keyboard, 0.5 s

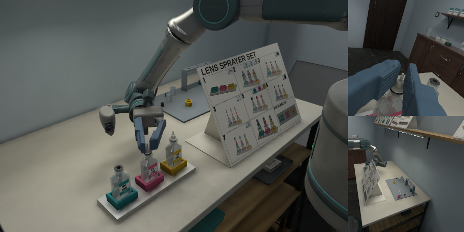R -73 399 584, 16 9 -98, -99 -3 -16, 10. Base. Camera 532, 0 48 88, 100 1 0

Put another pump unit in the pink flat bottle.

> f2 z10
